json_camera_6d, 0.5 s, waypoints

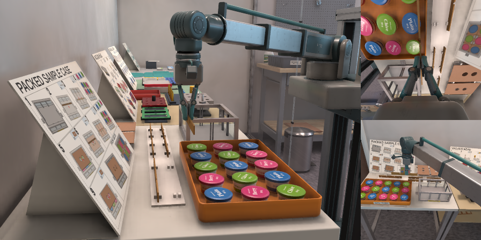R 20 -15 900, 0 97 23, -99 2 -11, 2. Camera 328, 0 -97 -24
{"arm": {"position": [0.020, -0.015, 0.900], "rotation": [0.109, 0.231, -0.967, -0.994, 0.024, -0.106], "gripper": 0.002}}

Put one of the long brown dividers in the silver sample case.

{"arm": {"position": [0.073, -0.066, 1.090], "rotation": [0.100, 0.239, -0.966, -0.995, 0.018, -0.098], "gripper": 0.000}}
